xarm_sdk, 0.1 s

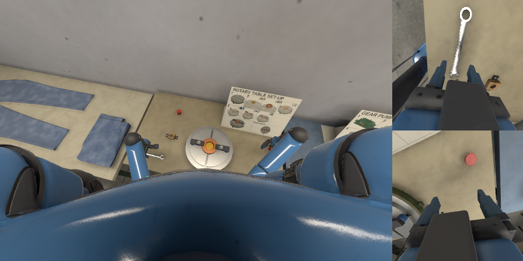R 296 -461 135, 0 0 -100, -42 -91 0, 93. L 335 291 75, 1 0 -100, 96 -28 1, 52. Base. Camera 91 -3 890, 42 -2 -91, -5 -100 0
right.set_servo_cartesian([295.5, -461.4, 135.5, 179.9, -0.3, -25.1])
right.set_gripper_position(837)
left.set_servo_cartesian([334.7, 291.3, 75.4, 179.3, -0.4, 73.8])
left.set_gripper_position(472)
base.move(0.0, 0.0, 0.0)

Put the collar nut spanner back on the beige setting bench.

left.set_servo_cartesian([334.9, 291.3, 103.7, 179.8, -0.2, 73.8])
left.set_gripper_position(768)
